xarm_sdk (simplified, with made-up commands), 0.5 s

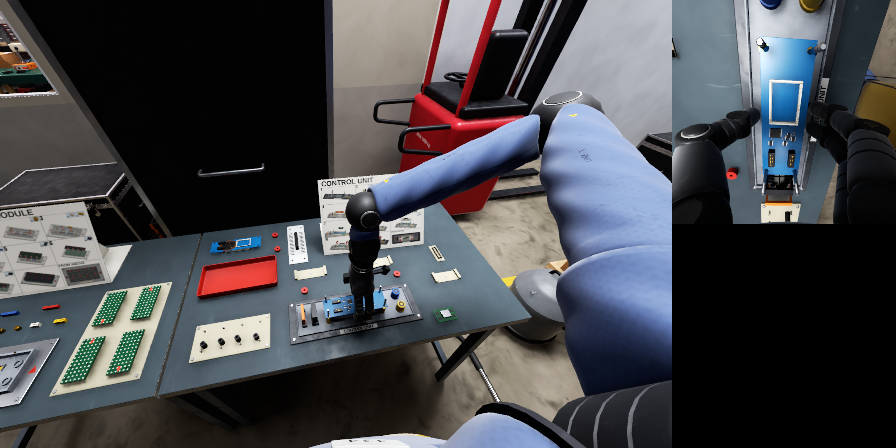R 519 -170 60, -2 1 -100, -100 1 2, 63, tips 0 -44 176, 15 42 178, -15 42 178. Base. Head -12 43. Camera 138 -23 780, 71 -14 -68, -20 -98 0
arm.set_servo_cartesian([519.5, -170.3, 60.5, 178.9, 0.3, -90.8])
arm.set_gripper_position(352)
arm.move_thumb(0.0, -43.6, 176.4)
arm.move_index(15.2, 41.9, 178.2)
arm.move_middle(-15.2, 42.0, 178.3)
base.move(0.0, 0.0, 0.0)
head.move(-11.5, 42.9)

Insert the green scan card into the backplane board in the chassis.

arm.set_servo_cartesian([519.0, -170.0, 82.1, 178.9, 0.3, -90.8])
arm.set_gripper_position(366)
arm.move_thumb(0.0, -44.0, 176.4)
arm.move_index(15.2, 43.7, 178.2)
arm.move_middle(-15.2, 42.7, 178.3)
head.move(-11.7, 43.0)
